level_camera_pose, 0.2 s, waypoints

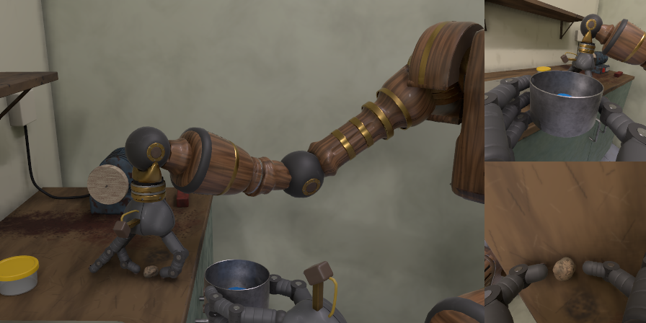R -170 446 790, -3 100 -7, -96 -1 27, 39, tips 0 -29 129, 23 101 131, 0 28 131, -23 102 129. L -3 341 551, -74 -3 67, 67 0 74, 78, tips 0 47 145, 23 -47 146, 0 -48 146, -23 -39 146. Camera 1228, 0 28 96, 100 1 0
R458612447497600493404499527039t500500500i500500500m500500500r500500500 L499585388426497567567500574078t500500500i500500500m500500500r500500500

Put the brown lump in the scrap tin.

R458612447497600493404499527029t500505500i500502498m500495500r500499500 L499585388426497567567500574062t500488499i500510500m500510500
